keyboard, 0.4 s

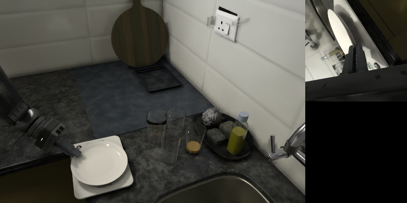R -230 590 544, 80 55 -24, -52 83 18, 4. Camera 1488, 1 58 81, 100 -1 0

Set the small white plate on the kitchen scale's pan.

> f5 x4
